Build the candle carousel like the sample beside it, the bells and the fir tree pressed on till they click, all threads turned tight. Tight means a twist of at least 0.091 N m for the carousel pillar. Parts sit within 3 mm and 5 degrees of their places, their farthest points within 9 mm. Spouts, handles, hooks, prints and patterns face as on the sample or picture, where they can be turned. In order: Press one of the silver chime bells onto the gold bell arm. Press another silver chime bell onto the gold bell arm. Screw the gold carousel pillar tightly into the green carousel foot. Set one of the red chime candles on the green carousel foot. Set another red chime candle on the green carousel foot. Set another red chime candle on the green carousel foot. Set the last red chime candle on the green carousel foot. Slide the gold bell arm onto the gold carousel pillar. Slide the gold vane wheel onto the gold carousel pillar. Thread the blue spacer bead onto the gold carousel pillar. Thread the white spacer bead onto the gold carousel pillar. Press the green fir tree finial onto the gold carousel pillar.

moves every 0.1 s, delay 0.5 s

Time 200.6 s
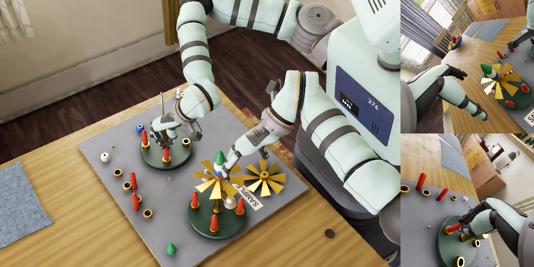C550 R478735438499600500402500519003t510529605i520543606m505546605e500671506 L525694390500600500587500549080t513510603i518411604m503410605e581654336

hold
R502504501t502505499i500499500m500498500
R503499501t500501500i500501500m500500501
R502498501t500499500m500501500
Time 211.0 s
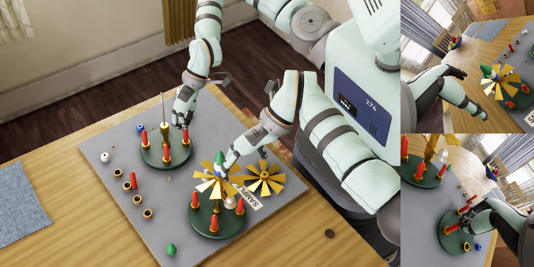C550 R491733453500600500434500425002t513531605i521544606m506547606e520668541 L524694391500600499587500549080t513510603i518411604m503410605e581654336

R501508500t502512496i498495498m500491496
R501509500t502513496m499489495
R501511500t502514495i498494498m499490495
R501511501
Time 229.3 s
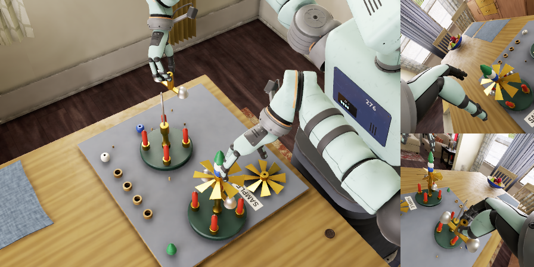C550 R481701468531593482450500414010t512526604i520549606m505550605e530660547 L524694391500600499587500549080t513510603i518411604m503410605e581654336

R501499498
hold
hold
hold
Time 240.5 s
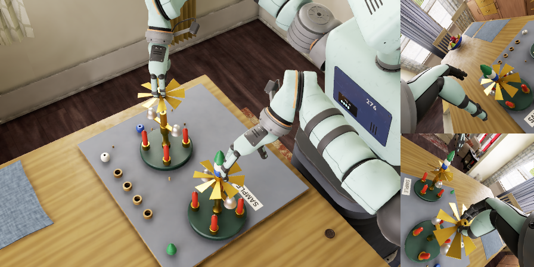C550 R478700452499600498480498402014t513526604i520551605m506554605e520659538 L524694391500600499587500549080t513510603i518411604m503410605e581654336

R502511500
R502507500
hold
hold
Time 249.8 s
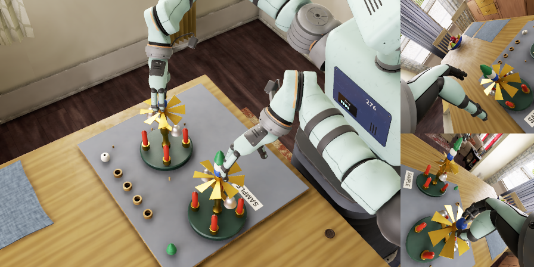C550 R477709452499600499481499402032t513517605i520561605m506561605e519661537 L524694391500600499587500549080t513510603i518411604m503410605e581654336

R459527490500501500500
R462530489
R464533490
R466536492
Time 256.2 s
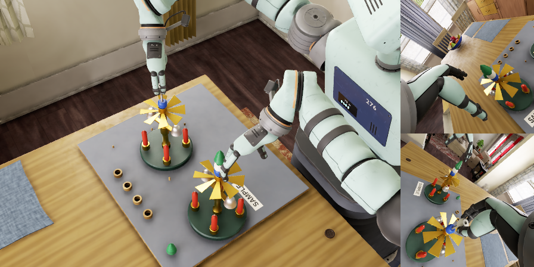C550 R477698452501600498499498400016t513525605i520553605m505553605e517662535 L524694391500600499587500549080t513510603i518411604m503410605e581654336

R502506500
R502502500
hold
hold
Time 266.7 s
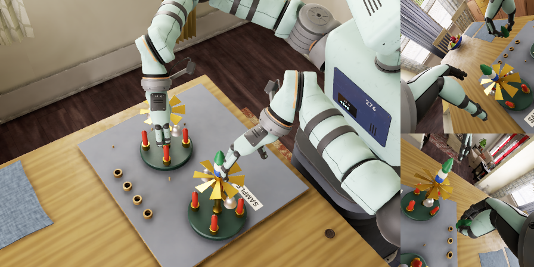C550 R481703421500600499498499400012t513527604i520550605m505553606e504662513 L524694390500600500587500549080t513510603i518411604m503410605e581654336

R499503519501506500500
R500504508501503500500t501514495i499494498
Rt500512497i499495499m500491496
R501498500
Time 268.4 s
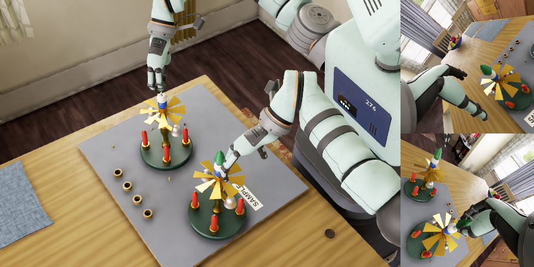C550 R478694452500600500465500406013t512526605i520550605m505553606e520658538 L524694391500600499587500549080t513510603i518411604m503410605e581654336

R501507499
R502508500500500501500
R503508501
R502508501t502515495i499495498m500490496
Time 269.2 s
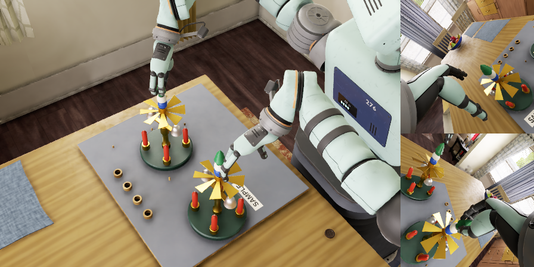C550 R478698452492600496465494407013t512526605i520550605m505552606e522659540 L524694391500600499587500549080t513510603i518411604m503410605e581654336

R501509500t502508498
R501512501
R500512501
R500511501
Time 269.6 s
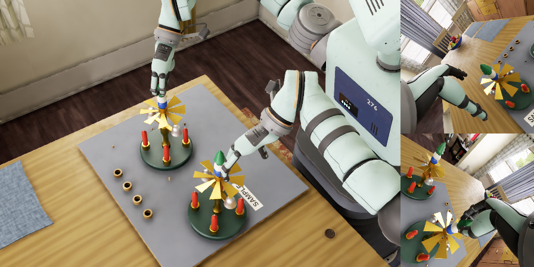C550 R478699452491600496465493407012t511526604i520550605m505552605e522659540 L524694391500600499587500549080t513510603i518411604m503410605e581654336

R500506501
R500494500i499497499m500493498
R502488500t500508498m500493498
R502484499t499510497i499497499
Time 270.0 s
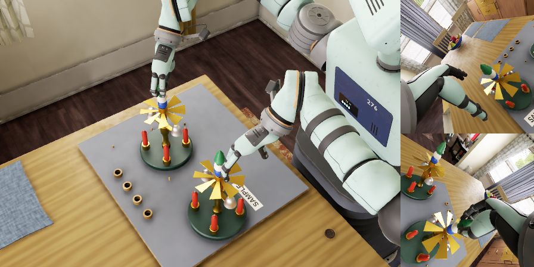C550 R478699452491600496465493407014t511525605i520550605m505553605e522660541 L525694390500600499587500549080t513510603i518411604m503410605e581654336

Rt499512496i499495498m500493497
Rt501511496
R501498500t502512496i499495499m500493497
Rt502512496
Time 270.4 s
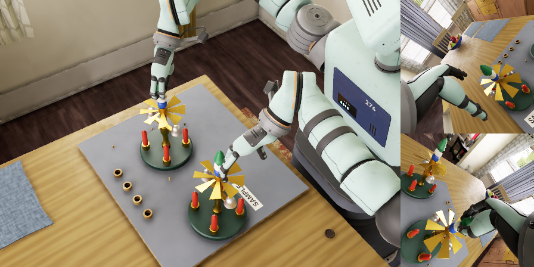C550 R478702452492600497465494407011t513527604i520550605m505552605e522660540 L524694390500600499587500549080t513510603i518411604m503410605e581654336

Rt501513496i499494498m500492497
Rt501514495i499493497
R502498499500497500500t501515494m500491496
R502498500500492501500
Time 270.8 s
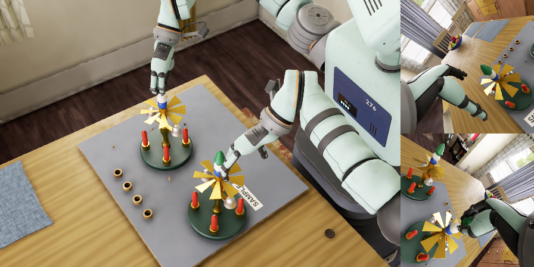C550 R478698452492600496465494407009t513529604i520550604m505551605e522659540 L524694391500600499587500549080t513510603i518411604m503410605e581654336

R502499500499488502500
R501500500499485503500
R501500500499484503500
R502499500499484502500
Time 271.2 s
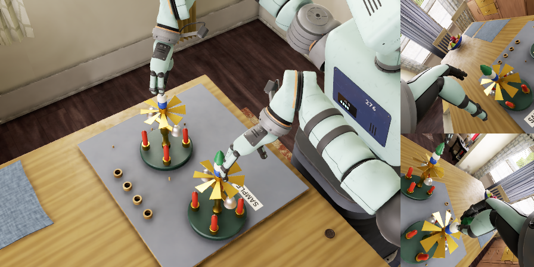C550 R478698452492600496465494407008t514529604i520549605m505550605e522659540 L524694391500600499587500549080t513510603i518411604m503410605e581654336

R502499501499484502500e496498495
R501499501499484502500
R502499500499484503500
R502500500499484503500
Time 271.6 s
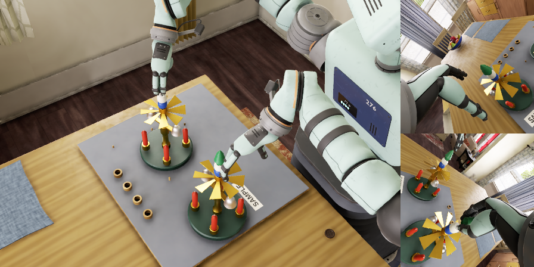C550 R478698452490599494481492402008t514529603i520549604m506550605e522660540 L524694391500600499587500549080t513510603i518411604m503410605e581654336

R501500500499485502500
R501499500499486502500
R501499500500490502500
hold
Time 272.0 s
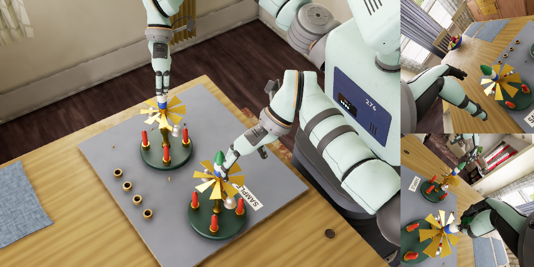C550 R478698452489599490506490401008t514529603i520549604m506550605e521660539 L524694391500600499587500549080t513510603i518411604m503410605e581654336

R502498500500499500500
R502498500
hold
R501499500
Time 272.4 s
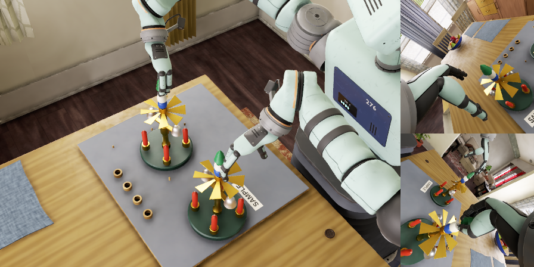C550 R478699452488598485530489405008t514529603i520549604m506550605e518661537 L524694391500600499587500549080t513510603i518411604m503410605e581654336

R501500501501500500500
R502501501
R502501500501500501500
R502501500
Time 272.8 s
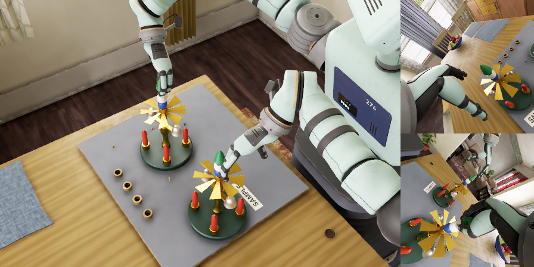C550 R478699452488598485534490406008t514529603i520549604m506550605e518661537 L524694391500600499587500549080t513510603i518411604m503410605e581654336

R502502500
R501503500
R501503500
R501502500
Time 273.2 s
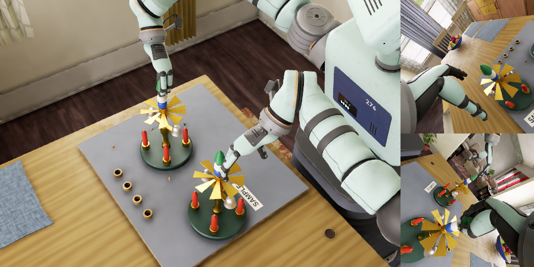C550 R478700453488598486534490406008t514529603i520549604m506550605e518661537 L524694391500600499587500549080t513510603i518411604m503410605e581654336

hold
hold
R502499500t500507498i499497499m499495498
R502498500t500499500i500499500m500499500
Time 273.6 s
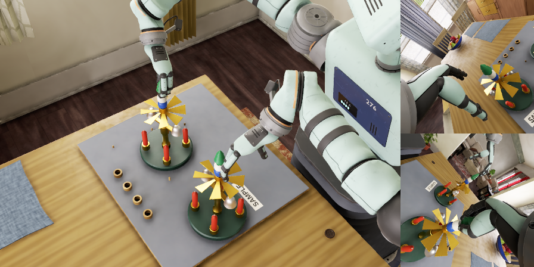C550 R478701453488598486534491406008t514530603i520549604m506550605e518661537 L524694390500600499587500549080t513510603i518411604m503410605e581654336

Ri500501500m500501500
Rt500499500i500502500m501501500
Rt500498500i500502500m500502500
R502497499501500499500t500497500i500503500m500502500
R501492499504500497500t500491500i500509500m500510499
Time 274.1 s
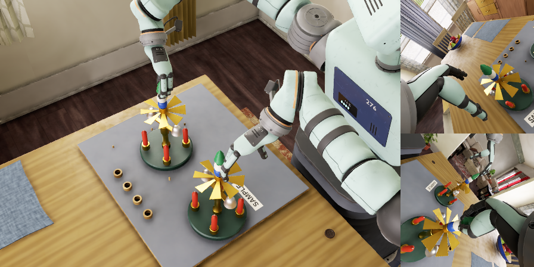C550 R478702453488598486534491406008t513529603i520550604m505551606e518662537 L524694390500600499587500549080t513510603i518411604m503410605e581654336

R500487498507500494500t500490501i500510501m500511499
R500485497509500492500m500508500
R501484497508500493500m500503500
R501489498505500496500t500497500i499502500
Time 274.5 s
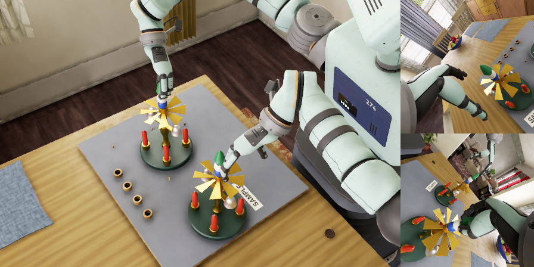C550 R478701453488598486534491406013t513527604i521552605m506553606e518662537 L524694391500600499587500549080t513510603i518411604m503410605e581654336

hold
R502498500i500501500
hold
Rt500503500i500497500m500497500
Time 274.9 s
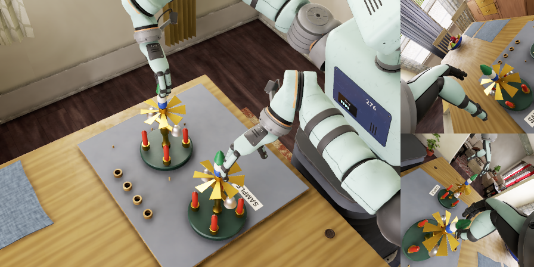C550 R478697452498600497533498406032t513518604i521562605m506563605e514661532 L524694391500600499587500549080t513510603i518411604m503410605e581654336

R501499499t500505500i500494500m500495500
R501500499m500495500
Rt500504500i500494500m500495500
Rt500504500i500494500m500495500
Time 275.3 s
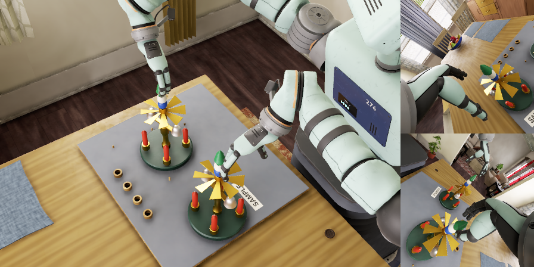C550 R478695452500600500533500406035t513516604i520563605m506563605e513660529 L524694391500600499587500548080t513510603i518411604m503410605e581654336

Ri500494500m500495500
Rt500504500i500494500m500495500
Rt499504500i500494500m500495500
Ri500494500m500495500
Rt500504500i500494500m500495500
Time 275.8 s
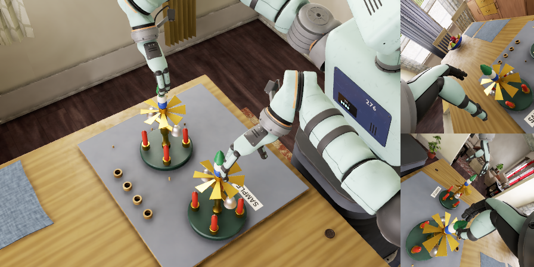C550 R477695452500600500533500406025t513520604i520557606m506558605e513660529 L524694390500600499587500549080t513510603i518411604m503410605e581654336

Rt500499500i500499499m500494500
R501501500t501507498i499495498m499497498
R501504501t502519493i497490496m499492495
R500505501t504530487i496485494m499488493
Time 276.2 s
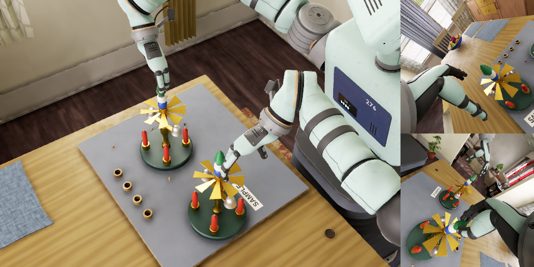C550 R478695452500600500533500406014t513524604i520550606m506552605e513660529 L524694391500600499587500549080t513510603i518411604m503410605e581654336

R500506501i496485493m499488493
R499509501t503525489i497486493m499488494
R498510500i499485493
R497510500t503520492i501488495m500491495
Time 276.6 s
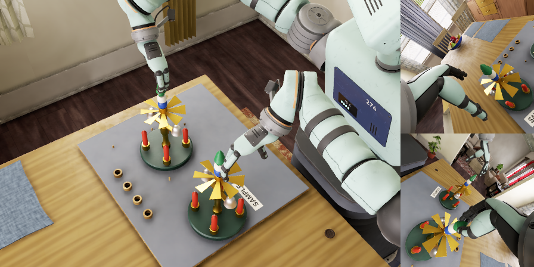C550 R478696452500600500533500406010t513525605i521547606m506548606e513660529 L524694390500600499587500549080t513510603i518411604m503410605e581654336

Rt502515495i500491497m500493497
Rt501509497i499494498m500496498
R499509501t500505499i499496499m500498500
hold
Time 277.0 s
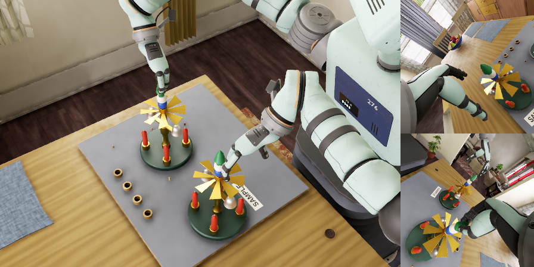C550 R478696452500600499533499406007t512528604i516547605m505548605e513660529 L525694390500600499587500549080t513510603i518411604m503410605e581654336

R499510501
R498511502
R498511502
hold
R498511502
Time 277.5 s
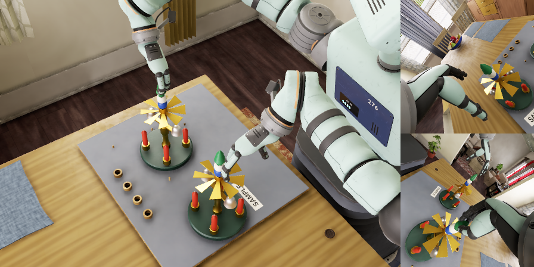C550 R478697452500600499533500406009t513526604i521546605m505549604e512661529 L525694390500600500587500549080t513510603i518411604m503410605e581654336

hold
hold
R499505502m500494498
Rt500509498m500495498
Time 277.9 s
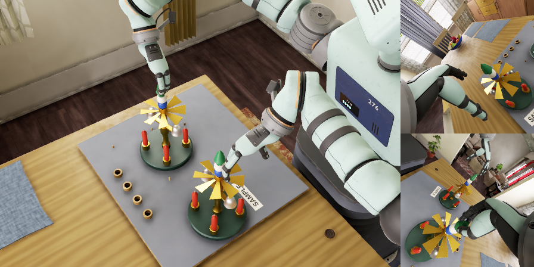C550 R478697452499600499533499406011t513525604i521547606m505549604e512661529 L525694390500600500587500549080t513510603i518411604m503410605e581654336

R500503501
R500501501
R500498501
R501496501
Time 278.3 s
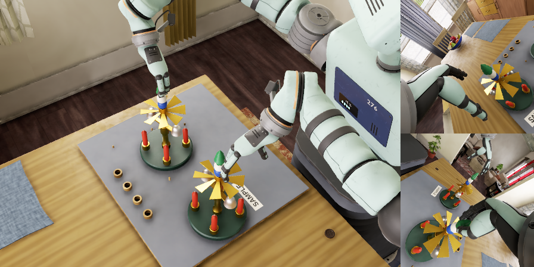C550 R478698452500600499533499406012t514524604i521548606m505551605e512661529 L524694390500600500587500549080t513510603i518411604m503410605e581654336

R501496500t500510497i498493497m500493497
R501496500
Rt500512496i498492497m499492496
hold
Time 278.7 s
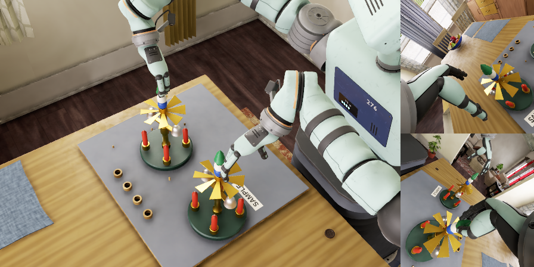C550 R478698452500600500533500406012t514525605i521548606m505551606e513661529 L524694390500600499587500549080t513510603i518411604m503410605e581654336

Rt500510497i498493498m499493497
R501498500t500503499i499498499m500498499
R501499500t500499500i500501500m501501500
Rt500499500i500502500m501502500
Rt500498500i500502500m501502500
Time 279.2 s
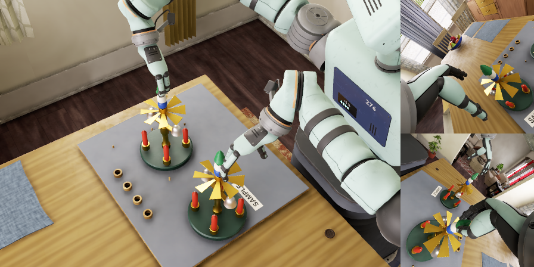C550 R478698452500600500533500406012t514525604i521548606m505551606e513661529 L524694391500600499587500549080t513510603i518411604m503410605e581654336

Rt500498500i500502500m500503500
R501497500t500494500i500507500m500507500
R501490500t500490500i501515499m500512499
R503482500500502500500t499487500i499518499m500513499
R510474502500507500500t499491500i499512499
R518469507500513500500t499496500i498505500
R527471513500515500500i499500500
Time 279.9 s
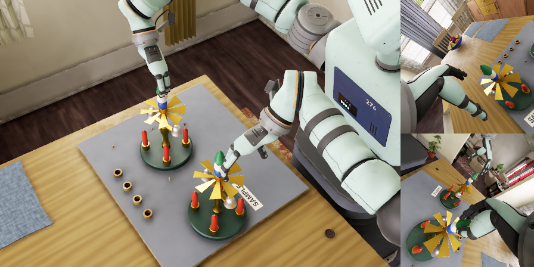C550 R478698452500600500533500406018t514522604i521552606m506555606e513661530 L524694391500600499587500549080t513510603i518411604m503410605e581654336

R533475517500516500500
R534478518500516500500
R532481518500515499500
R525485514500512499500
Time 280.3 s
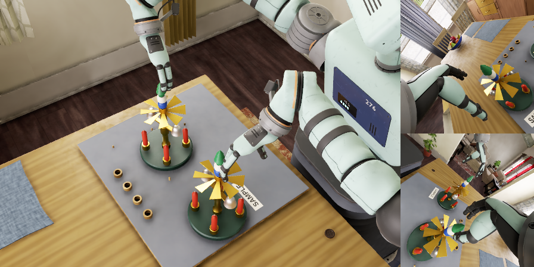C550 R480690453500600500526500403045t513510605i521569605m506568605e514659531 L524694390500600499587500548080t513510603i518411604m503410605e581654336

R517490509500508499500
R509495504500504499500
R504497501
hold
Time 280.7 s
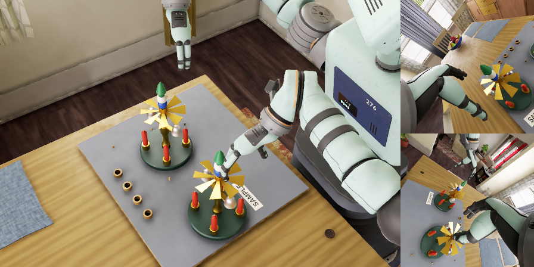C550 R493679460499600500502500400046t513510605i520568605m506569605e526656542 L524694391500600499587500549080t513510603i518411604m503410605e581654336

hold
hold
hold
hold
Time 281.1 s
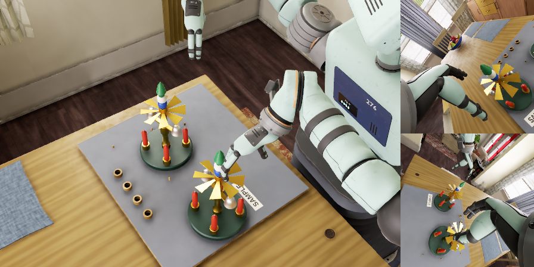C550 R499676464500600499491499400046t513510605i520568605m506569605e532657548 L524694391500600499587500549080t513510603i518411604m503410605e581654336

hold
hold
hold
hold
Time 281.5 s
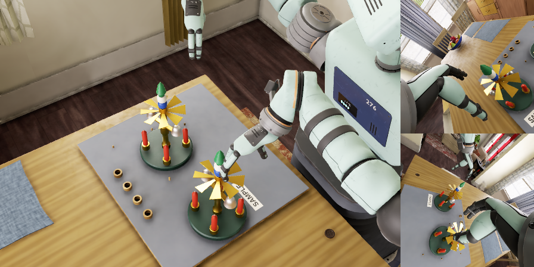C550 R499676464500600499491500400046t513510605i520568605m506569605e532657548 L524694391500600499587500549080t513510603i518411604m503410605e581654336

hold
hold
hold
hold
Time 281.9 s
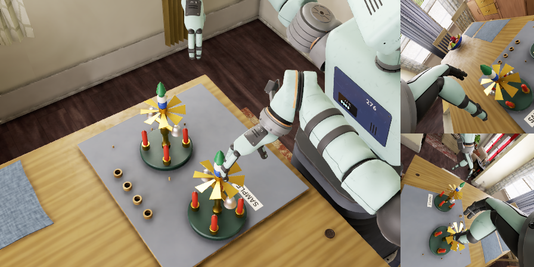C550 R499676464500600500491500400046t513510605i520568605m506569605e532657548 L524694391500600499587500549080t513510603i518411604m503410605e581654336

done
